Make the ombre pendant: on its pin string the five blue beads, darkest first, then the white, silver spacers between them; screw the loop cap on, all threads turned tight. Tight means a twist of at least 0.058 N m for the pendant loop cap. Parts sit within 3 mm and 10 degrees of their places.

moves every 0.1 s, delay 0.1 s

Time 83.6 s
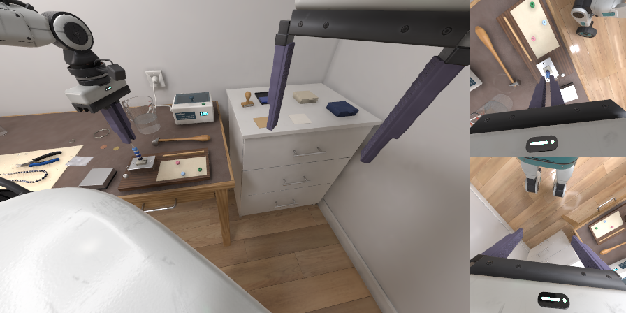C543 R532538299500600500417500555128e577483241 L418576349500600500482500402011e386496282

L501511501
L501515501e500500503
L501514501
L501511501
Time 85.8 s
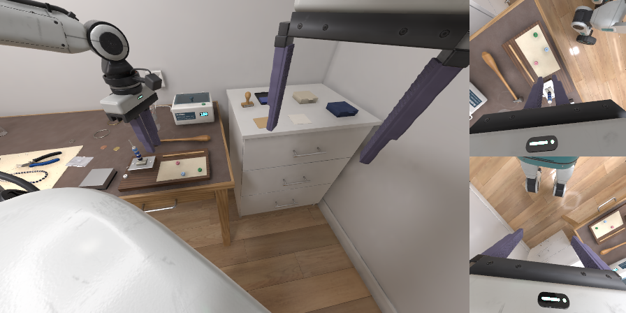C543 R532538299500600500417500555128e577483241 L442583343499600500482500402024e393494293

L529527492
L525524494
L518520496
L511517497
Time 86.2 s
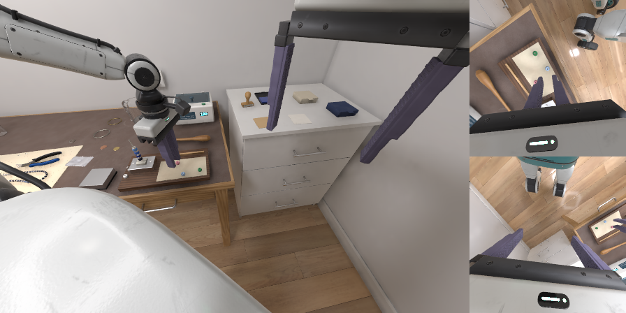C543 R532538299500600500417500555128e577483240 L454594339499600500482500402024e399495302

L506513499
L502508500
hold
L500501500
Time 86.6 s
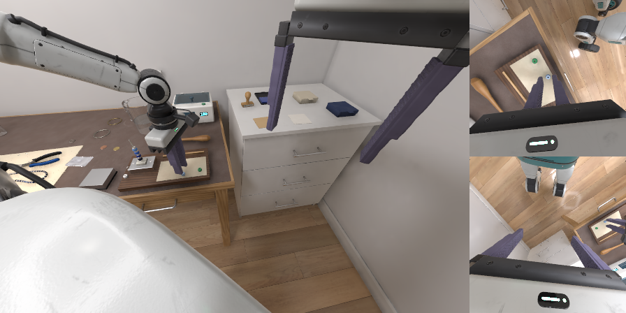C543 R532538299500600500417500555128e577483240 L457599339499600500482500402024e400496304

hold
hold
hold
L500505500
L500510500
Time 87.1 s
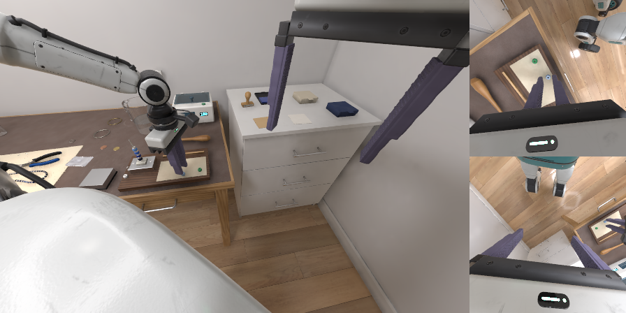C543 R532538299500600500417500555128e577483240 L457600339500600500482500402024e400497305

L500512500
L501511500
L500509500
L500506500
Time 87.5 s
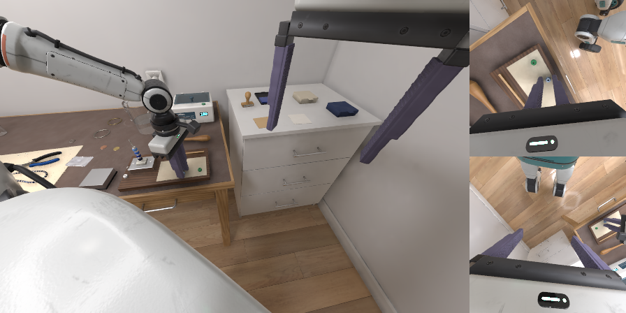C543 R532538299500600500417500555128e577483240 L457605339500600500482500402024e401498307

hold
L500500500
L500500500500500500485
L500500500
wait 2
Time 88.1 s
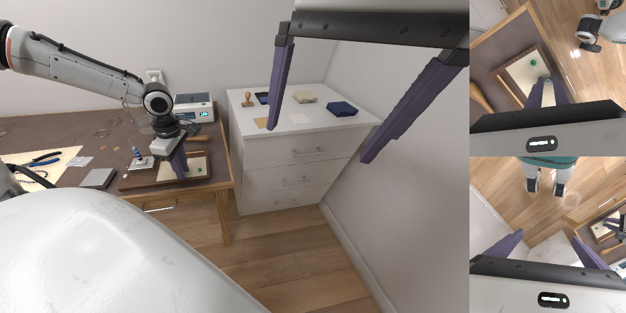C543 R532538299500600500417500555128e577483240 L457606339500600500482500402024e401499308

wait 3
L500500500500500500495
hold
hold
L500494500
L499486500
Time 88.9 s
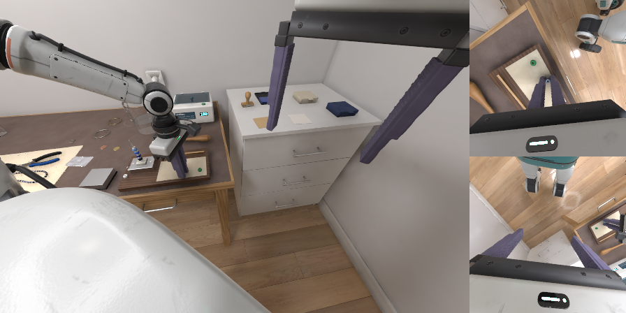C543 R532538299500600500417500555128e577483240 L457605339500600500482500402014e401498307

L495475501500502500500
L490467502500505500500
L479465505500510500500e485495476
L469466508499515501500
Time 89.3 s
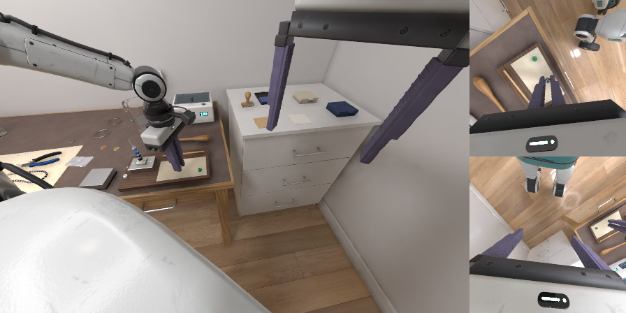C543 R532538299500600500417500555128e577483240 L453593340501600501476501403014e395496298

L465467509499517501500
L465468510500518501500
L464469510500518501500
L464473509499517501500
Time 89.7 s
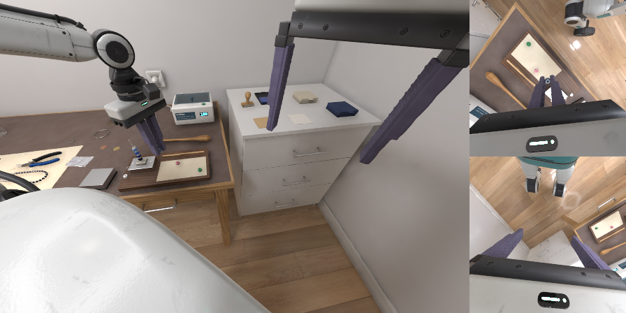C543 R532538299500600500417500555128e578483240 L438579344501600501451501413014e388497287

L466482509500515501500
L469491508500513501500
L473497507500510501500
L479500506500507501500
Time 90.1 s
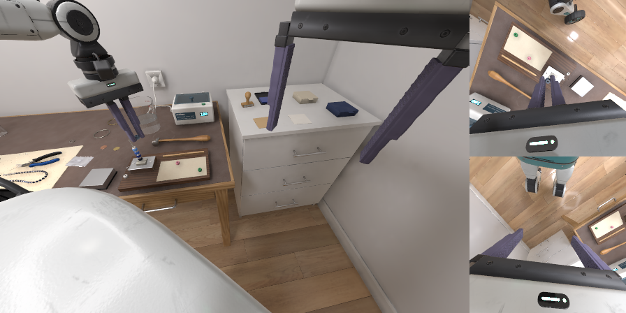C543 R532538299500600500417500555128e578483240 L424572347501600500434501425014e384500283

L485501504500505501500
L491501503500503501500
hold
hold
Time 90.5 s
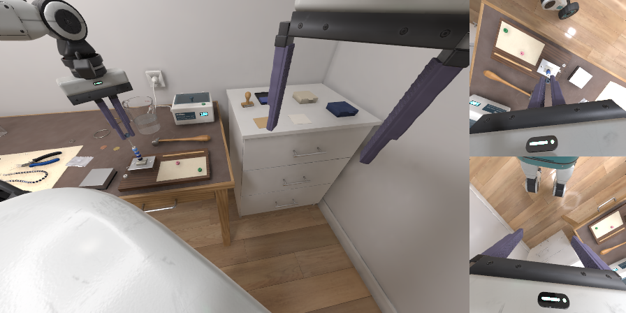C543 R532538299500600500417500555128e578483240 L418572349500600500429500430014e384500282

L500500500
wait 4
L500501500
L500502499
L501504499
L500505500
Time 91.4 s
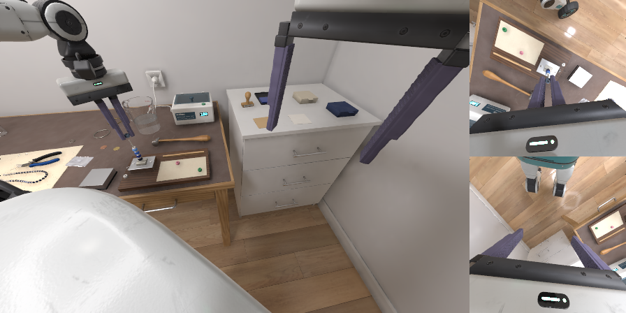C543 R532538299500600500417500555128e577483241 L418573349500600500429500430014e384501282

L500505500500501500500
L500505499
L500505499
L500505500
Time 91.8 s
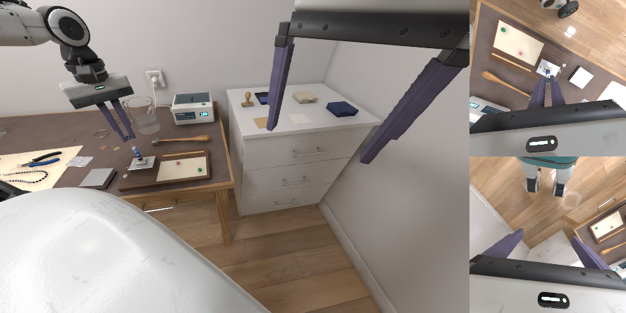C543 R532538299500600500417500555128e577483240 L418575349500600500428500430014e383501282

hold
L500502500
hold
hold
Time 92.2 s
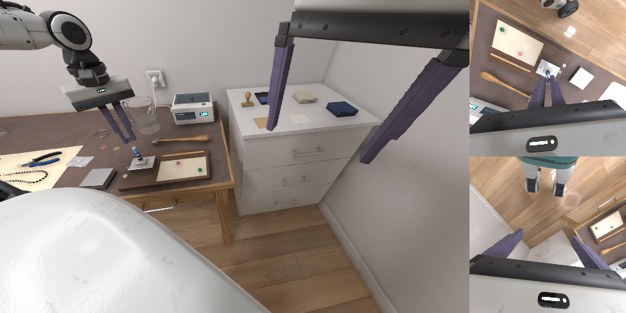C543 R532538299500600500417500555128e578483240 L418576349500600500428500430014e383501282

hold
L500504500
L500509500
L500512500
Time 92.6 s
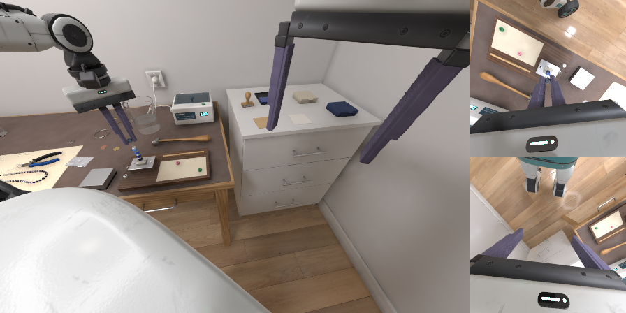C543 R532538299500600500417500555128e577483241 L418578349500600500428500430014e383502283

L500512500
L500509500
L500506500500500500510
L500503500500500500507
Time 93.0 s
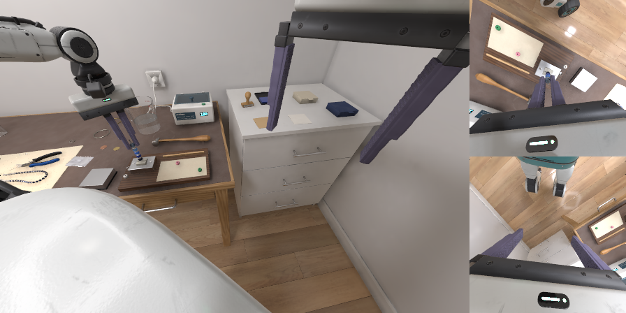C543 R532538299500600500417500555128e578483240 L418582349500600500428500430014e383503283

hold
hold
hold
hold
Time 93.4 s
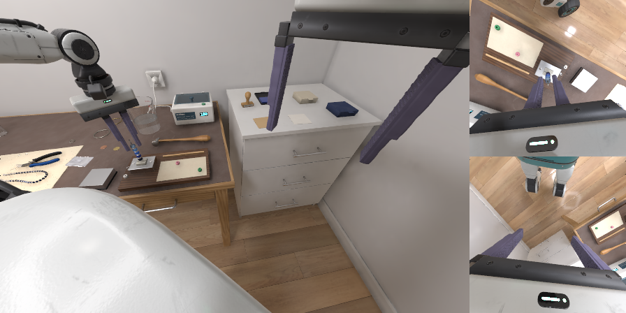C543 R532538299500600500417500555128e577483240 L418583349500600500428500430021e383503283

hold
hold
L500494500
L500487500
L500478501
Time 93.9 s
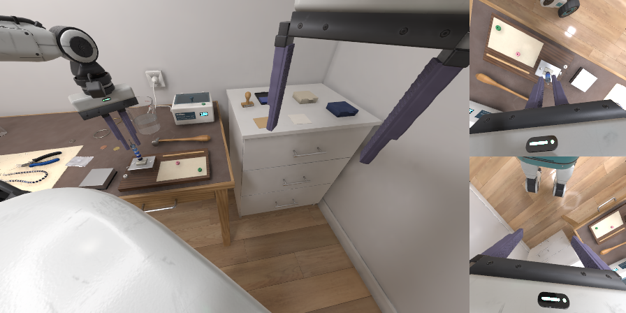C543 R532538299500600500417500555128e578483240 L418580349500600500428500430021e383502283

L498474503500501500500
L493480509500505500500
L488491517500510500500
L486503520499514500500
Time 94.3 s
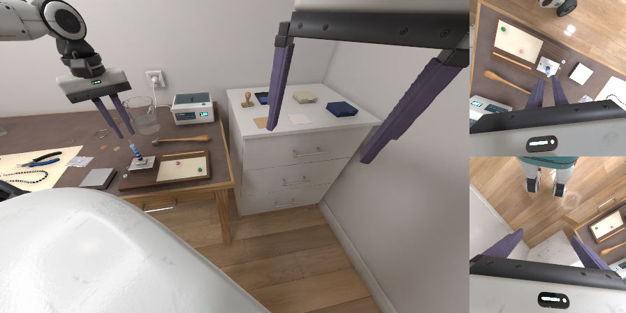C543 R532538299500600500417500555128e577483241 L415571353500600501423500436021e383503285

L487511520500516500500
L492522513500517500500
L496530506500518501500
L498532503501517501500
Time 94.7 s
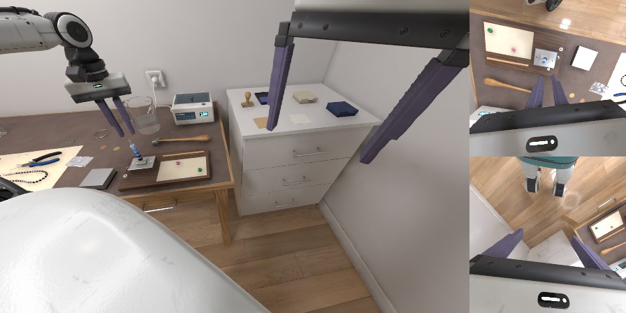C543 R532538299500600500417500555128e578483240 L412580359500600499409500458021e383509290

L499531502501515500500
L500528501500513500500
L500525500500511500500
L500522500500509500500
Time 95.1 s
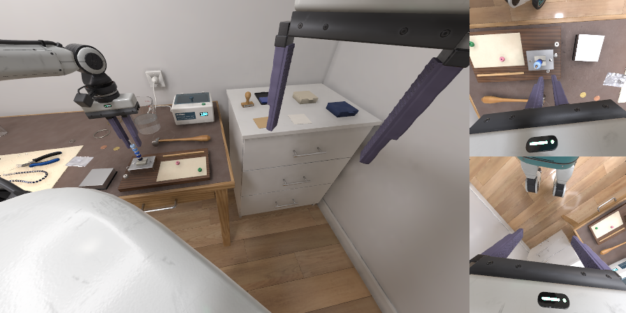C543 R532538299500600500417500555128e578483240 L411593359500600500402500478021e382513291

L500518500501506500500
L500513500
L500507500500501500500
L500504500
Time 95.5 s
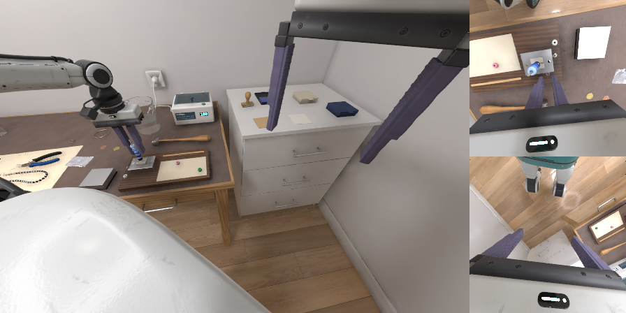C543 R532538299500600500417500555128e578483240 L411599359500600500401500484021e382514292

hold
hold
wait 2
L499505500
L499511500
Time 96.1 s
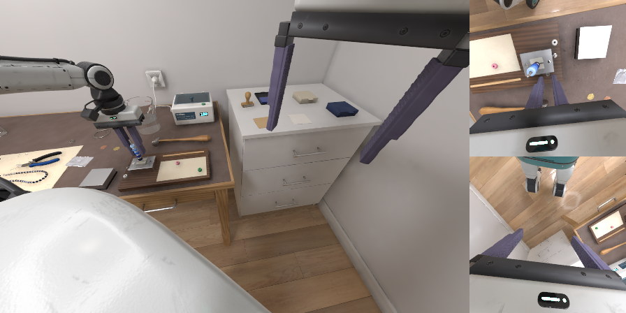C543 R532538299500600500417500555128e577483241 L411600359500600500401500484021e382514292

L499514500
L500514500
L500510500
L500506500
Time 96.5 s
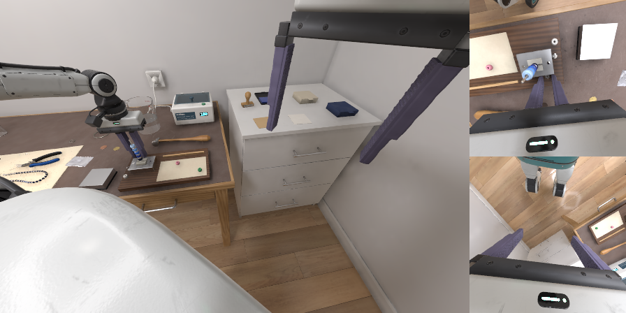C543 R532538299500600500417500555128e577483240 L411606359500600500401500484021e382516294

hold
L500501500
L500500500500500500486
hold
hold
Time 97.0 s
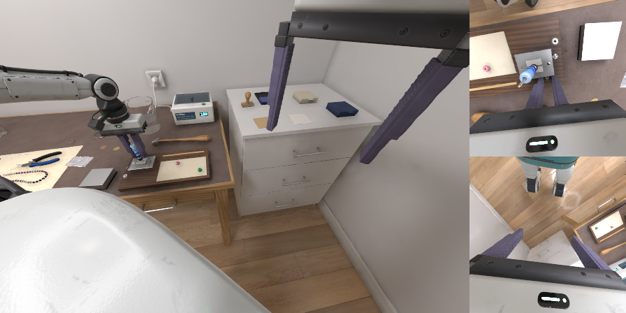C543 R532538299500600500417500555128e577483240 L411607359500600500401500484021e382516294

hold
hold
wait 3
L500494500
L500487500
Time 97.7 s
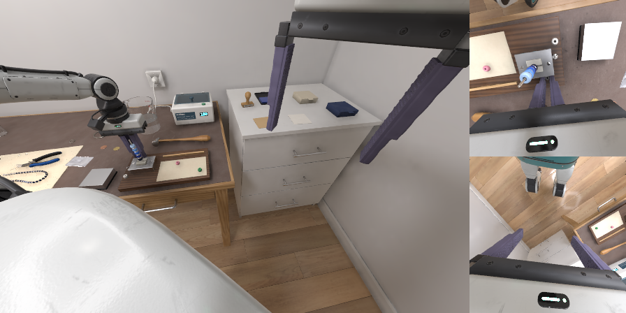C543 R532538299500600500417500555128e577483240 L411606359500600500401500484011e382516293

L501476500
L501466500
L500458500
L500454500e502488495
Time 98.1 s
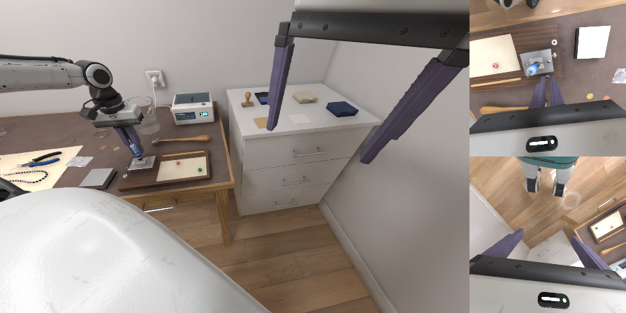C543 R532538299500600500417500555128e577483240 L411594359500600501401500484011e382513291

L500455500
L502461498
L507471492
L511482485
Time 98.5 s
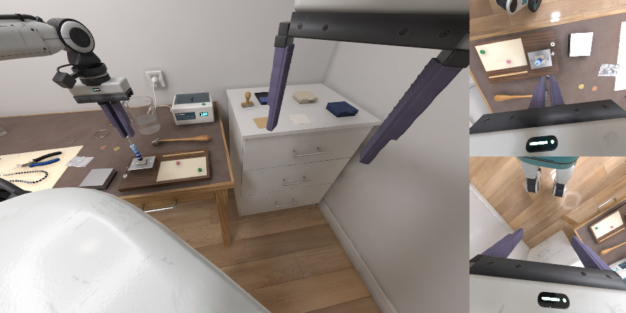C543 R532538299500600500417500555128e577483241 L412576359500600500401500484011e382508289

L513492483
L512499484
L509501489
L505501493
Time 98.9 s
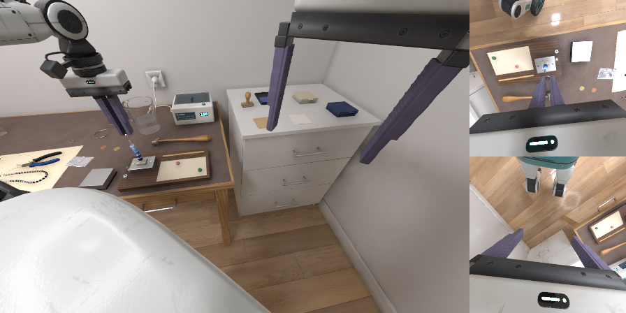C543 R532538299500600500417500555128e577483241 L417572352500600501401500484011e382506285

hold
hold
hold
hold
hold
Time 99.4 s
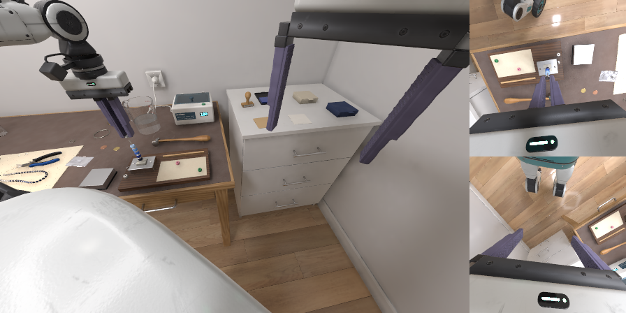C543 R532538299500600500417500555128e578483241 L418573350500600500401500484011e382506284

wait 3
L500502500
L500504500
L500505500
L500505500
L501504500
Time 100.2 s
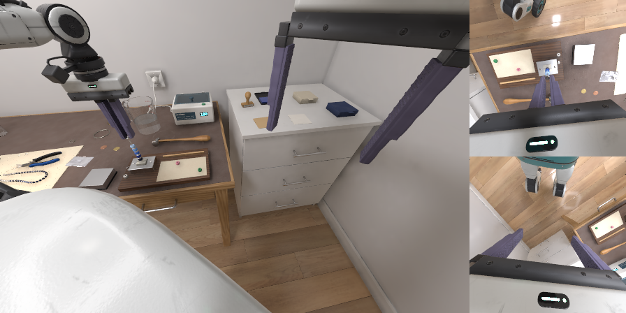C543 R532538299500600500417500555128e578483240 L418574350500600500401500484011e382506284

L500504500
L500505500
L500504500
hold
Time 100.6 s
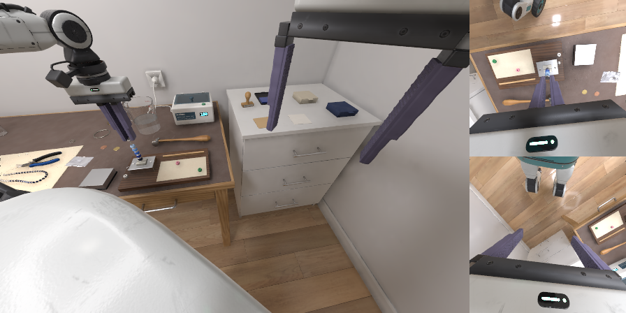C543 R532538299500600500417500555128e577483240 L418576350500600500401500484011e382506285

hold
hold
L500504500
L500509500
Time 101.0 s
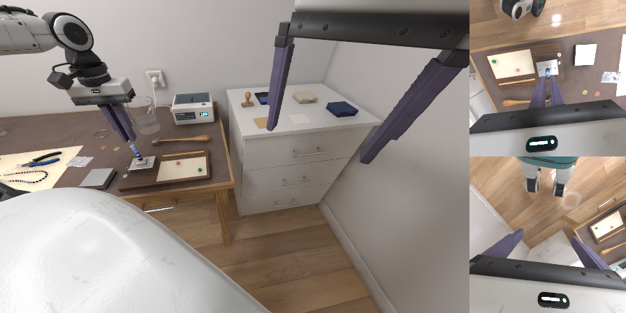C543 R532538299500600500417500555128e578483241 L418577350500600500401500484011e382506285

L500509500
L500507500500500500513
hold
hold
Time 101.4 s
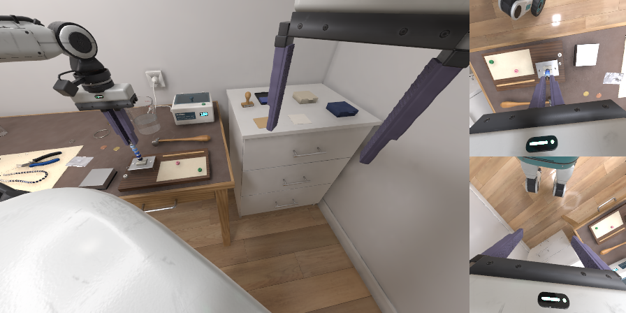C543 R532538299500600500417500555128e578483240 L418580351500600500401500484011e381507285

hold
hold
hold
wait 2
L500495500
